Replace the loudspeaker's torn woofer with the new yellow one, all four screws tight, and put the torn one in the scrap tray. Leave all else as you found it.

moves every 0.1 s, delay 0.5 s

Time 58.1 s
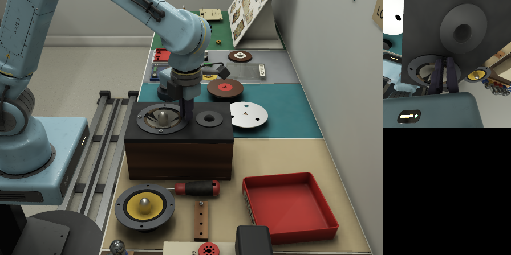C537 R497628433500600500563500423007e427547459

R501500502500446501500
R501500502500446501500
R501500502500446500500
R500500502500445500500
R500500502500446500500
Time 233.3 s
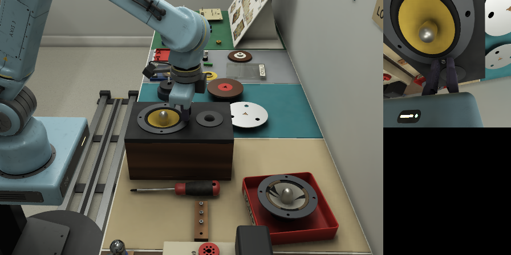C537 R497627435500600500509500600015e424546453

R499500497500448500500
R499501497500448500500
R499501497500448500500
R500500497500448500500
R501500497500449500500
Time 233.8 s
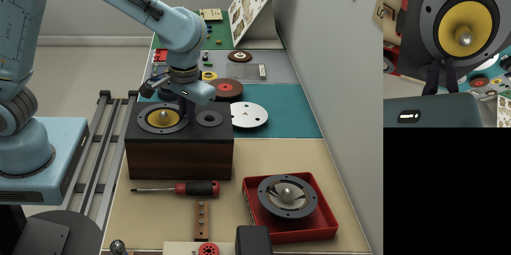C537 R496628435500600499422500563015e422545449

R502500499500451500500
R503500500499455500500e502501496
R502500500500470500500
R502500500500488500492
hold
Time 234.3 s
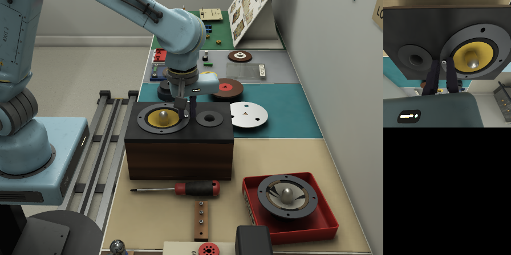C537 R495628433500600500404500471015e421545444

hold
R501500500500501499497
hold
hold
R500500501500522500500
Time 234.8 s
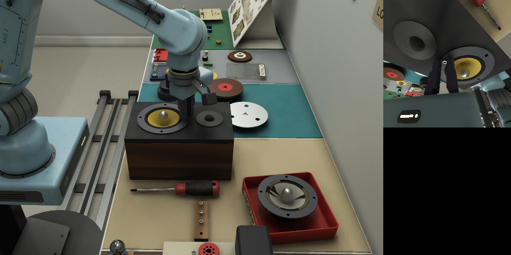C537 R496628433500600500433500426008e422545442

R500500501500543500500
R500500502500551500500
R500500502500553500500
R500500502500552499500
R500500502500551499500
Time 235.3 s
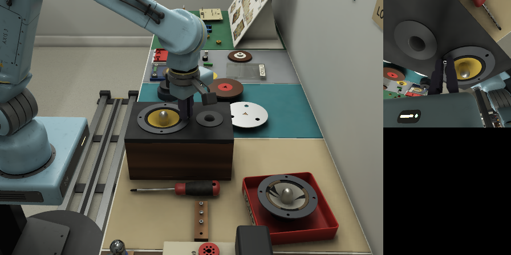C537 R496628433500600500430500429007e421545442

R501499502501552500500
R501499502501552500500
R501499502500552500500
R502499501500553500500
R502499501500554500500
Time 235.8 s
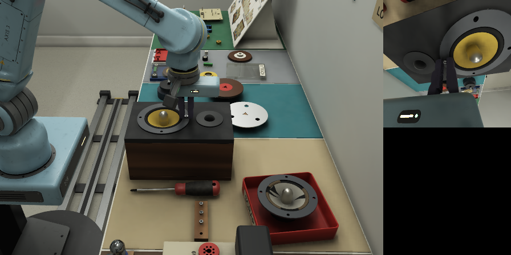C537 R496628434500600499401500515007e422545446

R502499501500553500500
R502499501500554500500
R502499500500554500500
R502499500500555500500
R502499500500554500500
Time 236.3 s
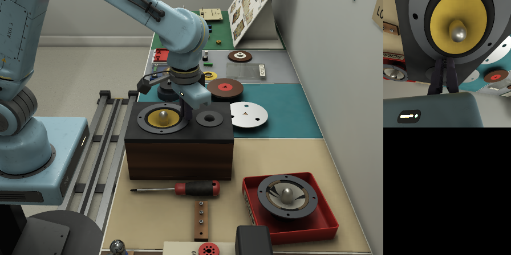C537 R496628434500600500458500591007e423545450

R502499499500554500500
R501499499500554500500
R501499499500554499500
R501499499500555499500
R500499499501555499500e504503514
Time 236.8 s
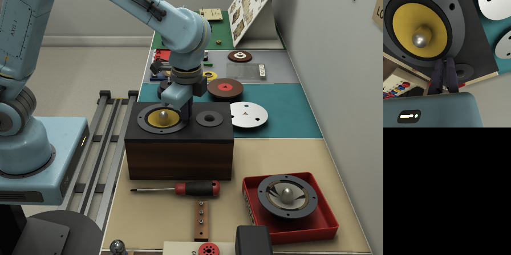C537 R497628434500600500554500584007e425546455

R500499499501556500500
R500499499500556500500
R499498499500557500500
R499498499500557499500
R499498499500557499500
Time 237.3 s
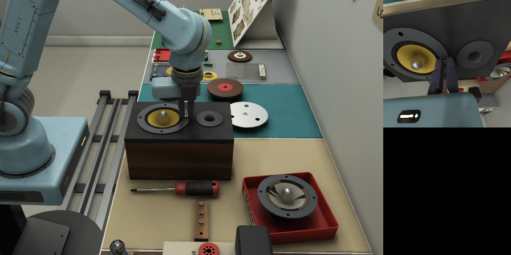C537 R498628433500600500600500498007e427547460

R499498499500557499500
R498498500501558499500
R499498500500546499500
R499498500500523499500
R500498500500506499507
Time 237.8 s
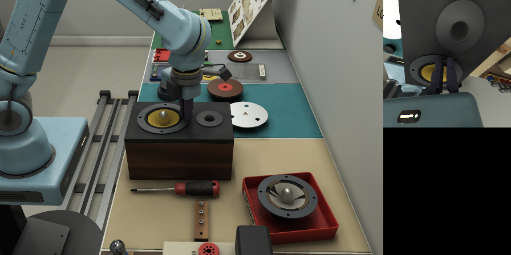C537 R497628433500600500547500412007e430549468

hold
hold
hold
hold
hold
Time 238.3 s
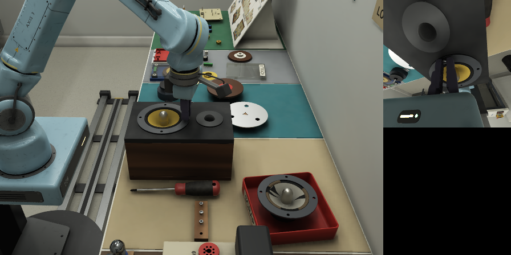C537 R497628433500600500475500403007e432552476

R500500499500494501500
R500500498500484501500
R501500498500466500500
R502500500500450500500
R503500501500444500500
R504500501500442501500
R503500501500443501500
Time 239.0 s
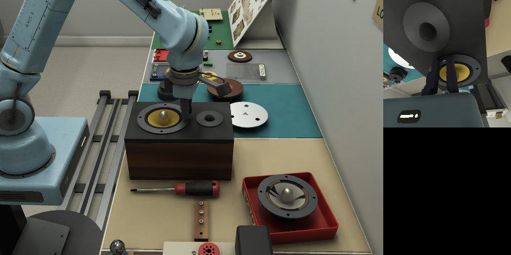C537 R497627432500600500479500402014e432552476

R502501503500443500500
R501500503500443500500
R501500503500443501500
R500500503500443501500
R499500503500444500500
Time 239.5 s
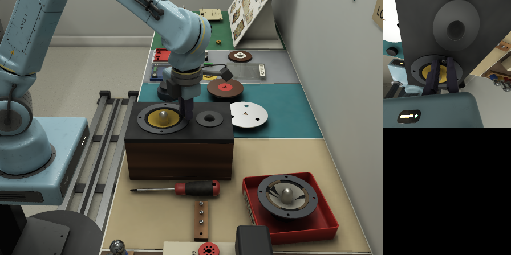C537 R498627432500600500560500420014e430549467

R499500503500445500500
R499500502500444500500
R498500502500445500500
R497500502500446500500
R497501501499446500500
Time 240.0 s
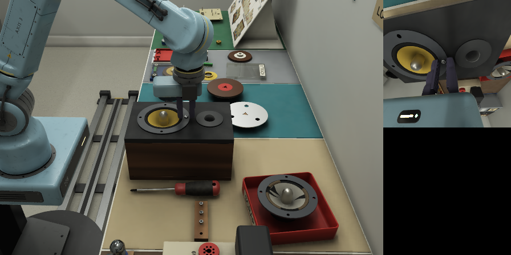C537 R498628434500600500599500515014e427547460

R497501501499446500500
R497500500500446500500
R497499499500447500500
R497500498500448500500
R498500499500448500500
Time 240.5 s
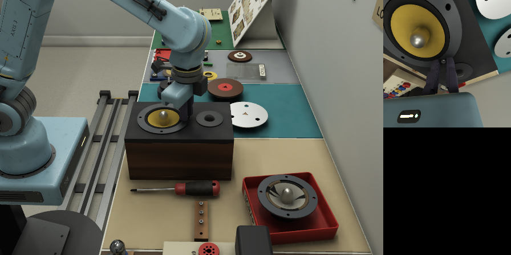C537 R498628435500600500538500592014e425546454

R499500498500448500500
R499500498500448500500
R499500497499449500500
R499501497500448500500
R500500497500448500500
